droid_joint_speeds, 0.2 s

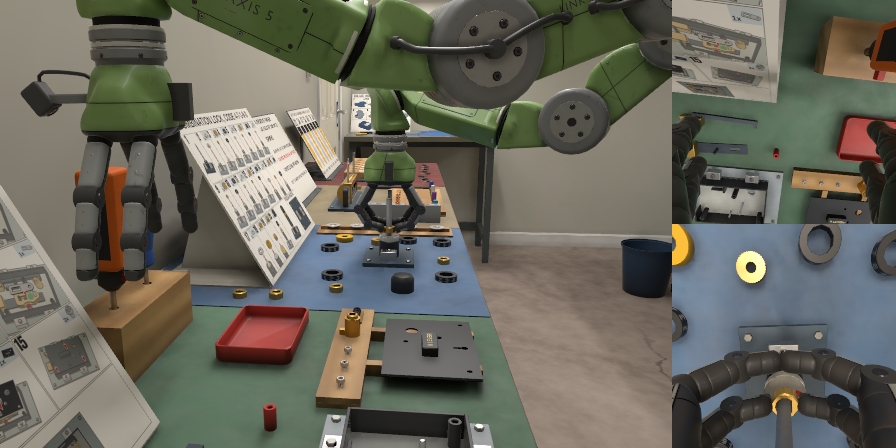R joints -7 -24 57 72 130 133 -70, 438 -161 50, 0 -2 -100, -89 -47 1, 0, tips 18 -8 130, 18 5 130, -18 17 130, -18 -17 130. L joints 42 -36 94 57 116 152 -163, 345 436 178, 0 0 -100, 54 -84 0, 126, tips 18 74 147, 18 -74 147, -18 -74 147, -18 74 147. Torso joints 795. Base. Camera -80 744 306, 56 -80 -23, -82 -58 -1

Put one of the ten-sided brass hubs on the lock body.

[0.00, 0.03, -0.08, -0.01, 0.06, -0.09, 0.06, 0.98, 0.000, -0.032, 0.006, 0.000, 0.040, 0.009, 0.000, 0.021, 0.007, 0.000, -0.020, 0.007, 0.00, 0.00, 0.00, 0.00, 0.00, 0.00, 0.00, 0.00, 0.000, 0.000, 0.000, 0.000, 0.000, 0.000, 0.000, 0.000, 0.000, 0.000, 0.000, 0.000, 0.000, 0.000, 0.000, 0.00]
